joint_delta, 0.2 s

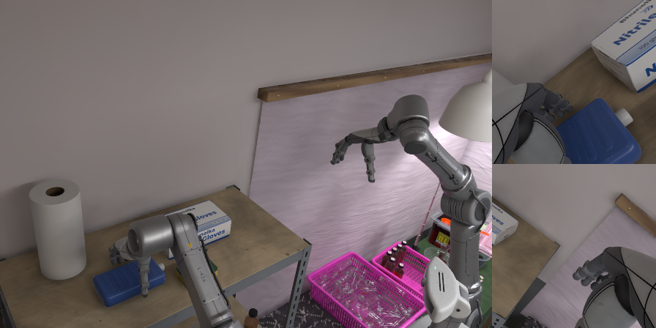R joints 166 33 -96 50 127 -107 53, 425 22 274, 0 0 -100, 100 0 0, 104, tips 9 -10 133, 25 112 135, 7 113 135, -11 113 131. L joints 129 89 -97 65 107 -86 2, 596 601 32, 0 0 -100, -100 1 0, 104, tips 8 17 130, 25 -119 132, 6 -120 132, -11 -120 128. Torso joints 930. Camera -140 947 805, 65 -60 -47, -63 -77 11

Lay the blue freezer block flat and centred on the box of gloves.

R500501500501500500500500 L492511501521500510508500t500500500i500504502m500502501r500504502
